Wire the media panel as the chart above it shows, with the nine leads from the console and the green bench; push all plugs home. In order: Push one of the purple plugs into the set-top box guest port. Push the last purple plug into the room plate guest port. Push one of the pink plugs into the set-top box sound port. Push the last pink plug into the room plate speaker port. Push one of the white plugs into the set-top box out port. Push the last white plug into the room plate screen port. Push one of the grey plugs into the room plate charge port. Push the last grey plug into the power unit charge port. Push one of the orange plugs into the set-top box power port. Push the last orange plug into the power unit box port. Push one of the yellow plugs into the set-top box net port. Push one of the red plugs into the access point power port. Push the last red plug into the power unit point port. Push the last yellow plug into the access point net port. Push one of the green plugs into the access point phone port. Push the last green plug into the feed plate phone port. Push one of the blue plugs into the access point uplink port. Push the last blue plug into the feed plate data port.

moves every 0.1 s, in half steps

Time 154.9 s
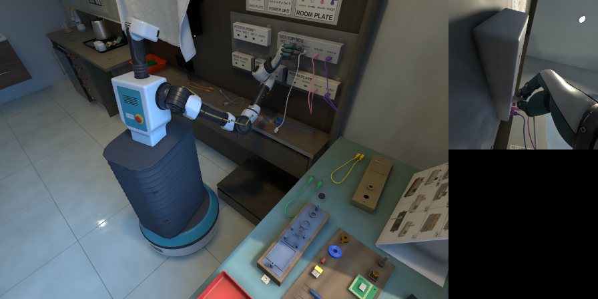C542 R575614538594492467488401489003t513536624i524553627m506555626r490543556l478542551e499685498

hold
hold
R502500504498500500500t504527489i496484494m499486493
R498498500500500500500t501507498i499496499m500496499
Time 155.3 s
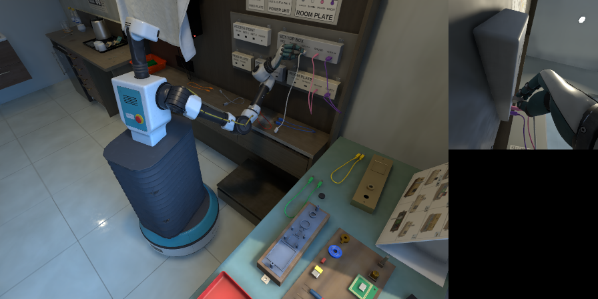C542 R575614538594492467488401489003t513536624i524553627m504555626r490543556l478542551e499685498

R496496500t500499500i500502500m501501500
R494496501t500497500i500506501m501504500
R484498504t501495499i500508499m500506499r500500501l500500501
R471498507t502487499i500519499m501514498r500498503l500498504
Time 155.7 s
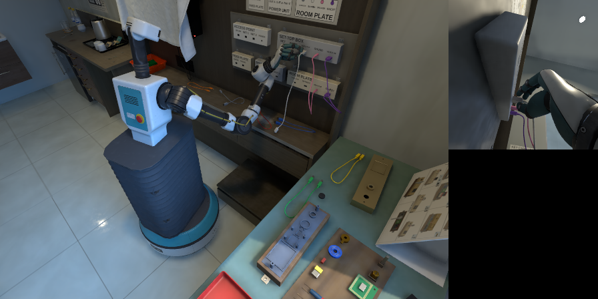C542 R574614538594493467488401489014t513531624i524560626m505560626r490543557l478542551e499685498

R453498511500500502500t502492500i500512499m501510499l500499503
R437500511503500508500t501497500i500505499m501505500r500498506l500499504
R425508511506498519500r500499505
R420514507508494531500r500500504l501498504
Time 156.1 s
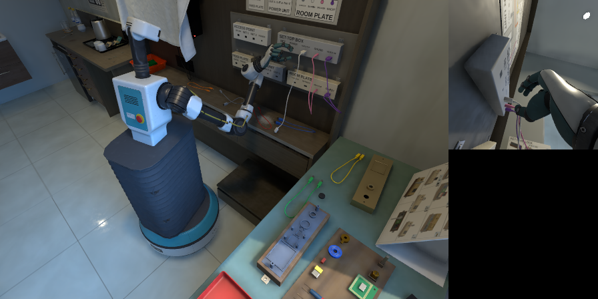C542 R561616541595502468498401486028t514526624i524568625m506568625r490540563l478540556e494690502

R428520506503490542500t501501500i500499500r500500502
R442526507499486548500r500500502l501499503
R459528513494482549500r500500502
R474530517487478548500
